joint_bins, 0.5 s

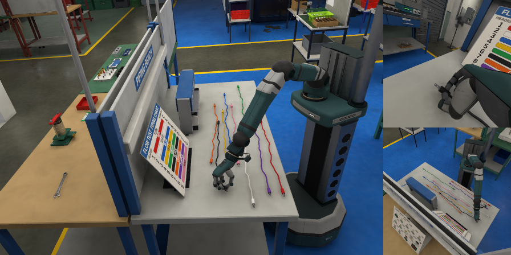R joints -18 59 79 0 34, 734 249 17, 5 37 -93, 99 -15 0, 2, tips 18 33 107, 19 54 110, 6 45 63. Torso joints 680. Base. Camera 1118 1064 964, -25 -79 -55, -93 36 -9

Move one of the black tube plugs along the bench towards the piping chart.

118 153 88 141 137 0 128 128 128 128 128 128 128 128 128 128 128 128 128
